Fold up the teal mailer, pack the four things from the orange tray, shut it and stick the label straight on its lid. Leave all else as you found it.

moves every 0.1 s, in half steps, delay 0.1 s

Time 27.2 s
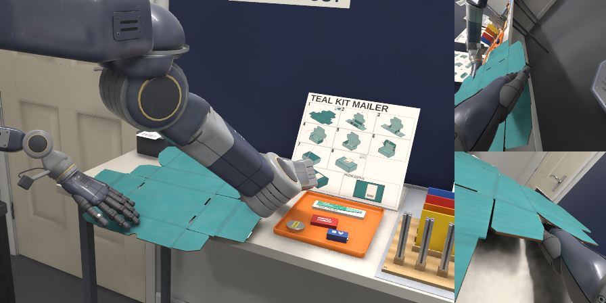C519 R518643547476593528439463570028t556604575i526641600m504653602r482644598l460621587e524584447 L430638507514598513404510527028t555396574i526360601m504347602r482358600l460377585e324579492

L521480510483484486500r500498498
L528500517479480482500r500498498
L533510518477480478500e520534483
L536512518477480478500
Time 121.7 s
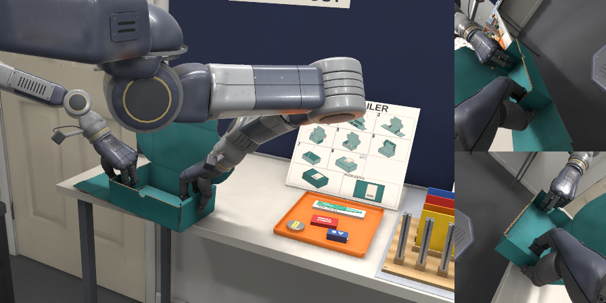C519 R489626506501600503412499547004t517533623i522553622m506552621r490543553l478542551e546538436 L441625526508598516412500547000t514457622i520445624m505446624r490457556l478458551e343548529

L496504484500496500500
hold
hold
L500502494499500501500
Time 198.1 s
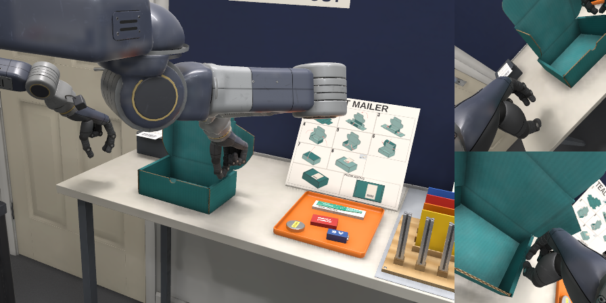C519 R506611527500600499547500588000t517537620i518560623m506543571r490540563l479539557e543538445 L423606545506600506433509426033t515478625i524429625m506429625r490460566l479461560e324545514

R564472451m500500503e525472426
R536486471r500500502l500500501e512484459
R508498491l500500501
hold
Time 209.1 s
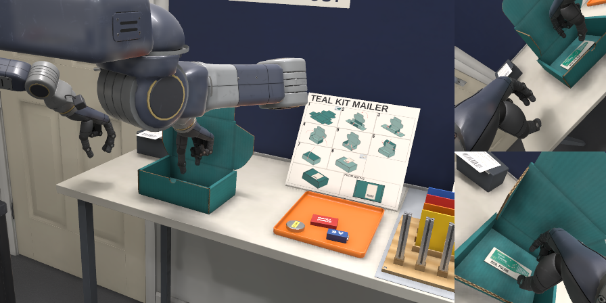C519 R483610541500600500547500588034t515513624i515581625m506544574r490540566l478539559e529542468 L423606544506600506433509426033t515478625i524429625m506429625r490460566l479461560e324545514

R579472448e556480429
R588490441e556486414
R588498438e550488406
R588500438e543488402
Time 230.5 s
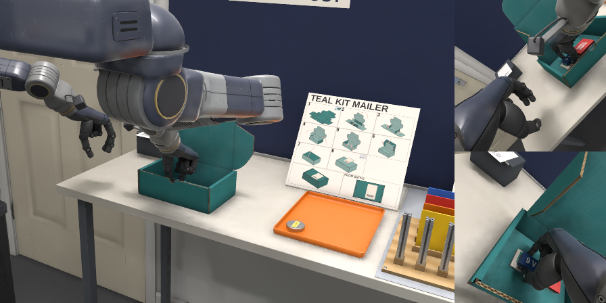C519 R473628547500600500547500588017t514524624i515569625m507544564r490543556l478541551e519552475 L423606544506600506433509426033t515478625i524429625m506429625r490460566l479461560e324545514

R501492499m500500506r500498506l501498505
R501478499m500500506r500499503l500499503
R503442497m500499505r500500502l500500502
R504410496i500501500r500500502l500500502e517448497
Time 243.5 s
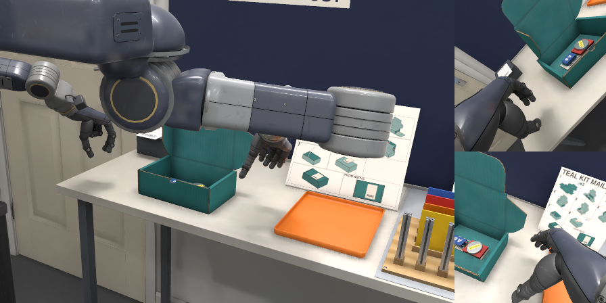C519 R522601514467593518547500588096t515488623i521606624m504603625r488603623l471600605e548542406 L423606544506600506433509426033t515478625i524429625m506429625r490460566l479461560e324545514

R501500504501500504500 L508498497500508500500
R507500513503500508500t500503501i500496501m500497500r500498500l500501499 L518498496500518503500t500502500i500498500m500497500
R513500518506500511500t500507502m500497500r500498500 L528500494499528504500t500502500i500498500m500498500
R514500522507500513500t500504501i500499500m500497500r500498500l500501500 L535500493497534503500t500503500i500497500m500497500
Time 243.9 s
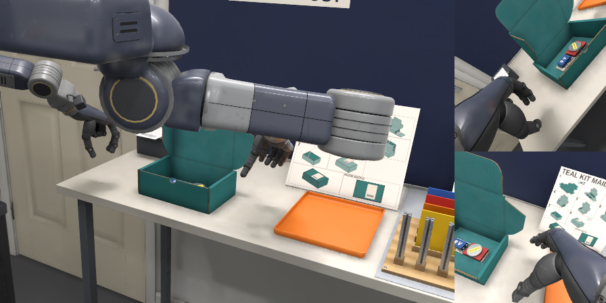C519 R524601517462590520547500588094t515492624i521599626m504603625r488604622l473599605e548544407 L427606543505600505424507435037t515479625i524427625m506426625r490460566l479461560e327542518

R516502524507500513500t500503501i500503499m500499500r500497500 L539500491497538503500
R516500524509500514500t500509502i500499500m500497500r500495500l499500500e499520510 L539500491499538504500t500503500i500497500m500498500
R516500524509500514500t500502500i501502499m500496500e497524511 L537498491499538504500m500498500
R516500524507502513500t500501499m500495500r500496500 L537498491497538503500t500503500i500498500m500498500
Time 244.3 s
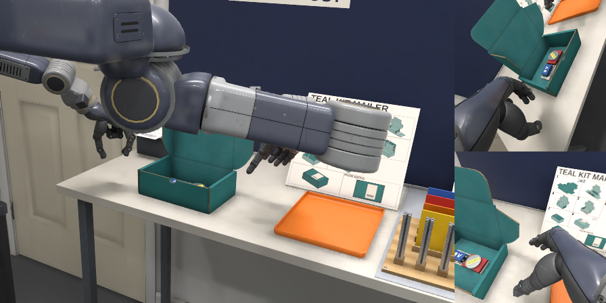C519 R527601522454585524547500588085t515498626i520595627m504600625r488600622l472600605e547547408 L435606541503600503410504456042t515482625i524424625m507424625r490460566l479461560e332535523

R514502522507502513500m500496500r500497500 L538498492497538503500i500498500m500498500
R516500524509500514500t500501499i500501498m500495500r500496500l500499500 L539500491499538504500t500503500i500497500m500497500
R516500524507500515500t500503500i500502499m500499500l501497502 L545502491500538503500t500503500
R514502522507500515500t501516501i500498500m500495500r500497500l501496502 L551504491500538503500t500503500i500498500m500497500
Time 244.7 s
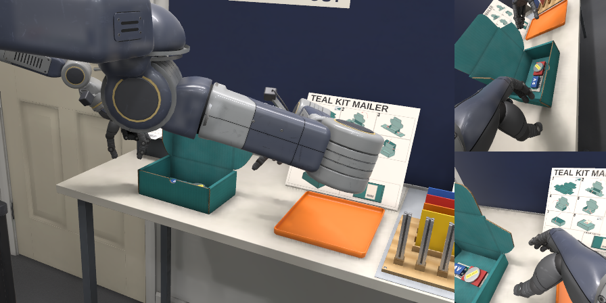C519 R530601528445578530547500588082t515498624i521595627m504595625r488595622l472598605e546555411 L444606540501600501401501484048t515485625i524421625m507421625r490460566l479461560e342530529

R516502524507500513500t500504500i500499499m500497500r500497500l500495502 L559506491500536503500t500503500i500497500m500497500
R516500524507500513500t500502499i500496499m500495500r500496500l500494502 L566508489501536501500t500503500i500497500e570534529
R514500525507500513500t500501499i500502499m500498500l500497501 L571510491504538501500t500503500i500497500m500497500e580530527
R512500525506500511500t500516499i500496501m500494500r500497500l500498501 L569512492504538501500t500503500i500497500m500497500
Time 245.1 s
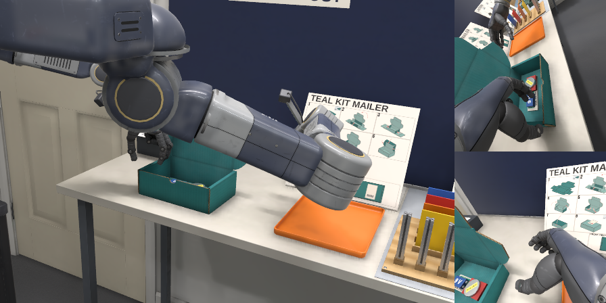C519 R534602535436569534547500588071t515506624i521593626m504590625r488591622l472591608e543565417 L460608538499600502401499517056t514489625i524418625m507418625r490460566l479461560e359539537

R510500527506502508500t500501500i500496500m500497500r500496500l500498501 L555532492504530501500
R509498528504502507500t500499500i500494499m500495500r500496500l500495501 L537556494503520500500
R506498528504500507500t500497500i500497499m500499500l500497501e493506535 L517574497e534548500
R506498528504500507500t500510500i500502501m500498500l500499500e493502535 L503582500500502500500e520548494
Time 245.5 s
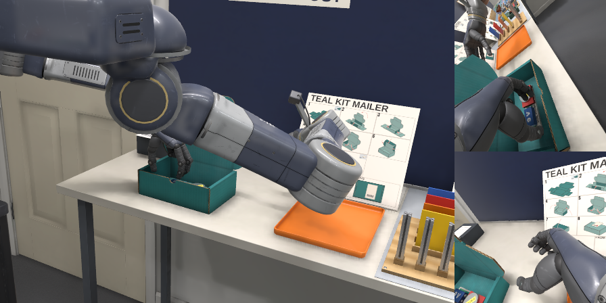C519 R536602541432564536547500588062t515510624i521588625m504585625r488587622l472588609e542568421 L469617537499600504405498532060t514491625i524416625m507416625r490460566l479461560e369546539

R502500530503500506500t500501500i500497500m500498500r500498500l500498500 L497574500e513544493
R493500530503500503500t500499500i500497500m500497500r500496500l500497500 L497556497
R475498529503502503500t500499500i500502499m500499500r500498500l500499500 L499532499501500499500
R456498525t500508499i500502500m500498499r500498500l500499500 L493526499
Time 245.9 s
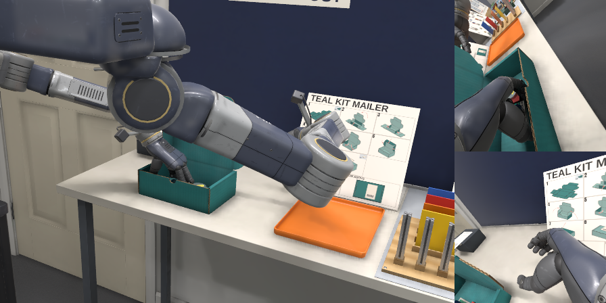C519 R535601548430560538547500588057t515513624i521587626m504583625r488584622l472585609e540569430 L470630537501600503405500533058t514491625i524418625m507416625r490460566l479461560e372556537

R448502508t500499500i500498500m500499500 Li500497501
R449502486 L493524501t501500500i500496501
R453500465i500496500e508496460
R451500455i500496500e509492453 Li500495501
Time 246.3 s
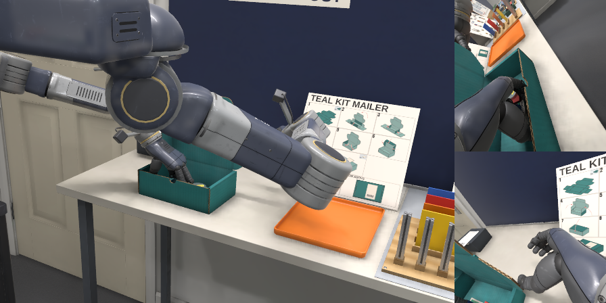C519 R524602546430560538548500588055t514514624i521585626m504582625r488583622l472584609e541569425 L470630537502600503406501533058t515491624i524419625m507416625r490460566l479461560e372557537

R440500467e508488469 Li500494501m499500501
R432500487t502496500e508484491
R435498515t503494501e507480524 Li500493501
R445498539e503480548 Li500492502
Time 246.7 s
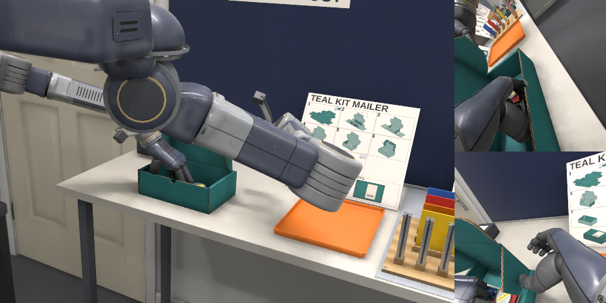C519 R513602542430560538548499588052t513515624i521582626m504582625r488583622l472584609e542567421 L470630536502600503406501533058t515491624i523419625m506416625r490460566l479461560e372557537

R464500557t503495501e497486564 Li501492501
R482500564t503497500e491494567 Li501491501
R496500555500500500500t503499500e488502552 Li501491500
R509500539e488504536 Li501490500
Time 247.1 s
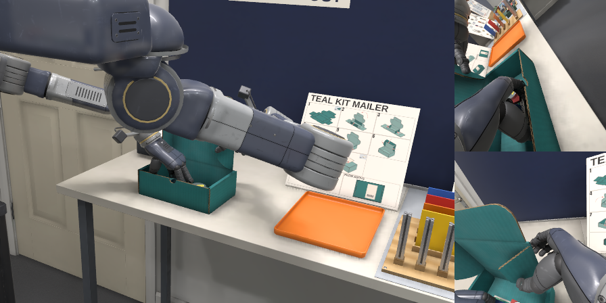C519 R506601555429560537547500588060t515507625i521582626m504582625r488583622l472584609e541565435 L470630537503600502406502533059t515491624i524418626m506415626r490460566l479461560e371557537

R509500520t502503500
R504500507t502504500 Li500490500
Rt502505500 Lm500500499
Rt501506500 Li500489500m500501499
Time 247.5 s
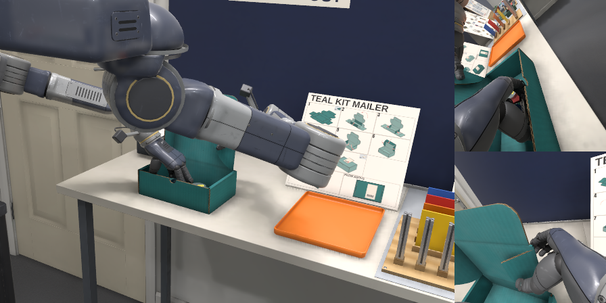C519 R507601557429560538547500588059t516508625i521582626m504582625r488583622l472584609e540565438 L470630537503600503406502533059t515490624i524418626m506415626r490460566l479461560e371557537

Rt501506499
Rt501507499 Lt499501500
Li500489500
Rt500505500 Li500488500
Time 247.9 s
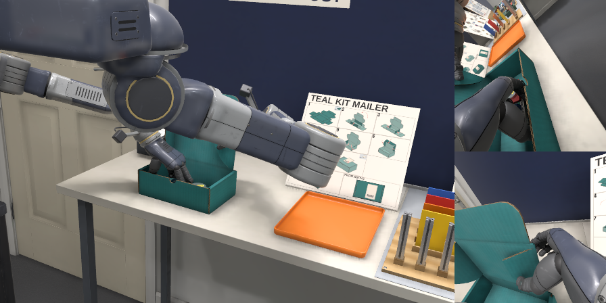C519 R507602558430560538547500588056t516511624i521582626m504582625r488583622l472584609e540565438 L470630537503600502406502533058t515490624i524417625m506416625r490460566l479461560e372557537

hold
Lt500502500
Rt500504500 Li501488499
hold
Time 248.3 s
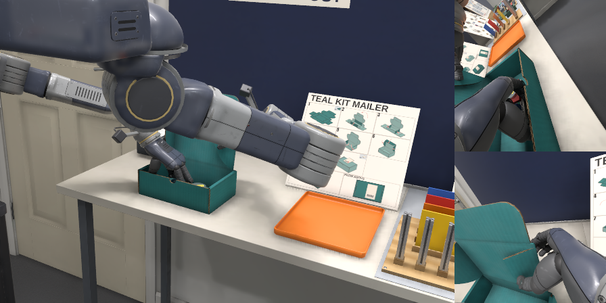C519 R507601558430560538547500588055t516512624i521582626m504582625r488583622l472584609e540565438 L469630537503600502406502533058t515490624i524417625m506416625r490460566l479461560e371557537

Rt499504500
Lt500503500i500488500
hold
Lt499503500
Rt499503500 Li500488500
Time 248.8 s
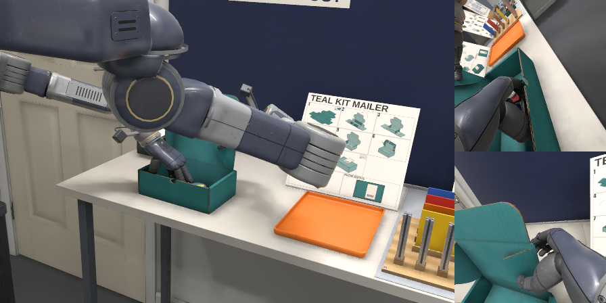C519 R507601558430560538547500588054t515513624i521582626m504582625r488583622l472584609e540565438 L469630537502600503406501533059t515490624i524416625m506416625r490460566l479461560e372557537

hold
Li500487500
hold
hold
Rt499502500
hold
hold
hold
Lt500501500
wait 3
R501502496
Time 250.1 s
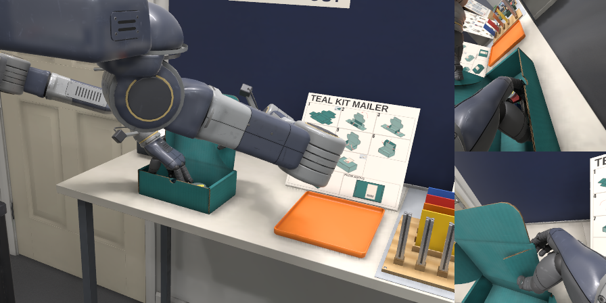C519 R507601558430560538547500588055t515512624i521582626m504582625r488583622l472584609e540565438 L469630537502600503406501533060t515491624i524416625m506416625r490460566l479461560e371557537

R496502487t499502500 Li500487500
R495500473
R501500456
R515502445 Lt501500500
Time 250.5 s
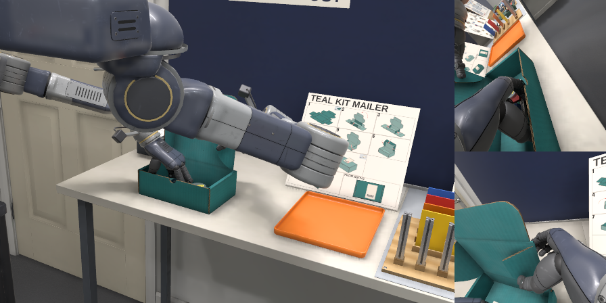C519 R506601553430560538547500588054t515513624i521582626m504582625r488583622l472584609e542564432 L469630537503600502406502533060t515491624i524416626m506416625r490460566l479461560e371557537

R535502444t500501500e505512441
R549502450t500499500e501514445
R552500461t501498500
R541500475
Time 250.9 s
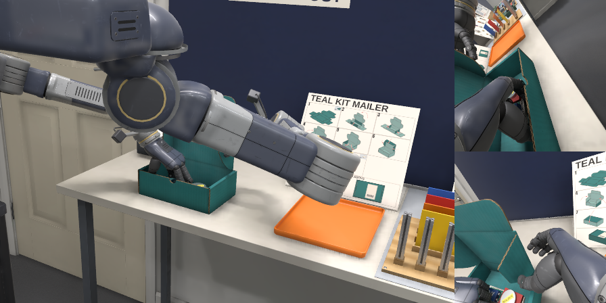C519 R513601542430560538548499588054t514513624i521582626m504582625r488583622l472584609e542566422 L469630537503600502406502533060t515491624i524416626m506416625r490460566l479461560e371557536

R521500490
Li500486499
Lt500499499
R500502500
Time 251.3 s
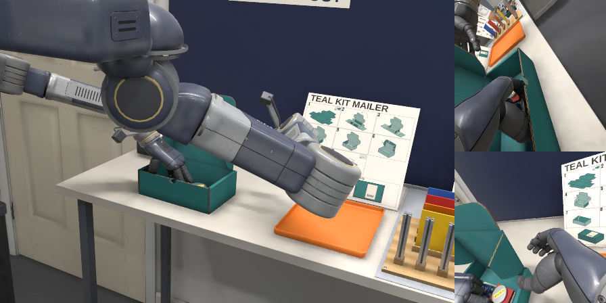C519 R518601539430560538547500588055t515512624i521582626m504582625r488583622l472584609e542569418 L469630537503600502406502533060t515491624i524416625m506416625r490460566l479461560e371557536

hold
Lt500500501
R504502501 Lt500500501
R504504501
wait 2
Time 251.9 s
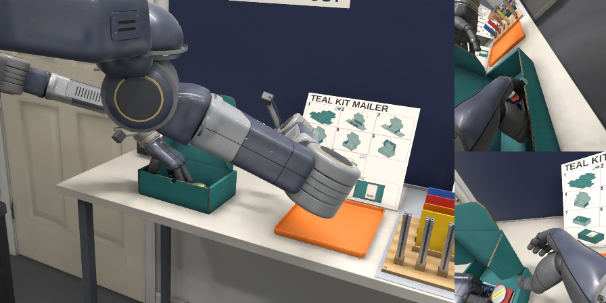C519 R518602539430560538547500588055t515512624i521582626m504582625r488583622l472584609e541569419 L469630537503600502406502533060t515491624i524416625m506416625r490460566l479461560e371557537

R510494501497500497500 L499498499
R520486503496500493500 L499466499
R527478504494500489500 L503424500i500501500e499442513
R525472503494500486500 L494402500503496503500t500499500i500501500e492432511
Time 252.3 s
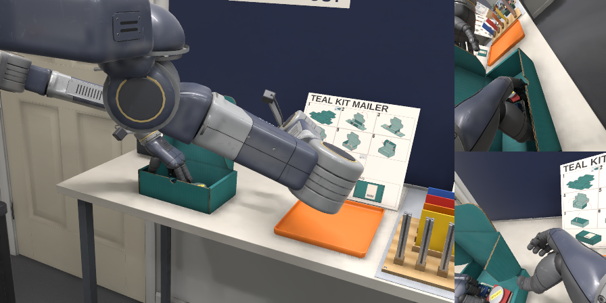C519 R522600540432563536547500588055t515512624i521582626m504582625r488583622l472584609e544564420 L470625537500600503406499533066t515491624i524403625m506416625r490460566l479461560e371551538

R521470504494500486500 L479416502499488501500t500492500i500505501m500503500r500500499l500500499e479446504
R516472510494500486500 L463442506494480500500t500502500i500506500m500498500r499500500l501500500e459466496
R509470517493500485500 L449468509493472499500r499500500e443476489
R503470523491500486500 L441486512490468499500t500506500i500505500r500500501e439480485
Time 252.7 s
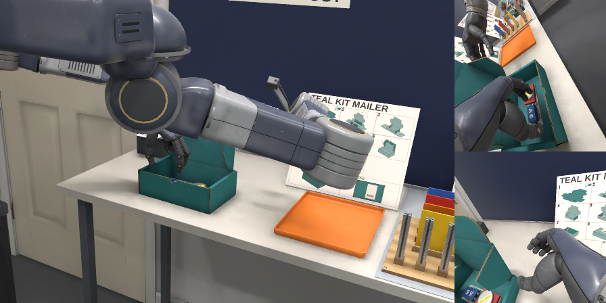C519 R527595541438571533547500588055t515512624i521582626m504582625r488583622l472584609e546557422 L465610538499600502403498525059t515487625i524409626m506417625r490460566l479461559e366542538

R500470523493500487500 L438492512490466499500e435480481
R500468523494500486500 L438492509490464499500t500502500i500501500m500498501e438480478
R497466523494500486500 L444492512489464497500e443484478
R497468523493500485500 L451494513489464497500t500502500i500499500m500498500
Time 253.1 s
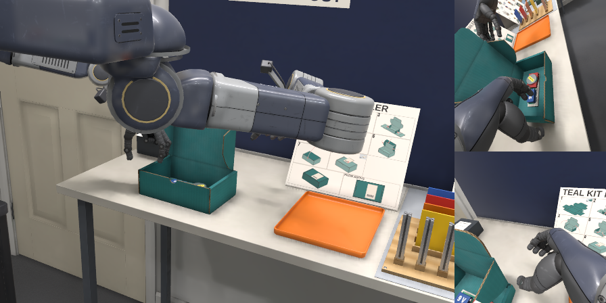C519 R528589546446579529547500588055t515512624i521582626m504582625r488583622l472584609e547546429 L452607541500600494400500499064t515493625i524413625m506414625r490460566l479461560e351537534

R497470523493500485500 L465496516487466496500
R499470524494500486500e491458535 L480498520486466495500t500502500i500498500
R499468524493500487500 L490500521486466495500
R497468523493500487500 L495500523486468495500m500499500
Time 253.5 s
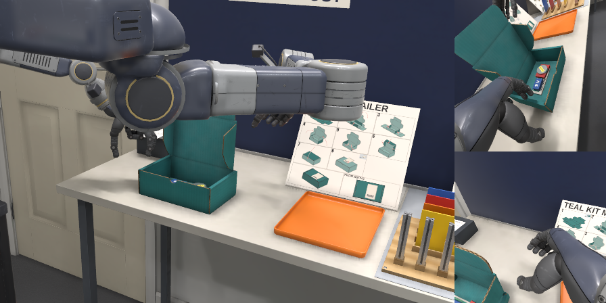C519 R528582552455586524547500588055t515512624i521582626m504582625r488583622l472584609e546536437 L445606544506599485404502471067t515494625i524412625m506412625r490460566l479461560e342535530

R497468523494500486500 L497500523486468492500t500501500i500499500
R499468521493500485500 L497500523486466492500t500501500i500499500m500498500e499494499
R495472520493500485500 L499500521486466492500t500501500e504488501
R489476520494500486500e478470537 L504500518486466492500t500501500i500499500
